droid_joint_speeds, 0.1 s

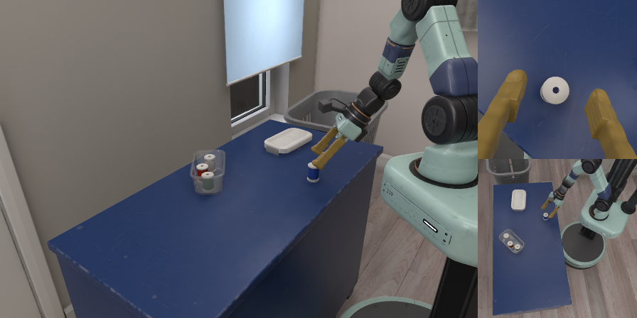R joints 93 28 133 -96 -33 -148, 164 -277 72, 52 -25 -82, -41 -91 2, 60. Torso joints 497. Camera 579 486 502, -23 -86 -46, -96 27 -3

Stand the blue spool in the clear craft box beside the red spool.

[-0.10, 0.23, -0.03, 0.49, 0.01, -0.43, 0.40, 0.000]
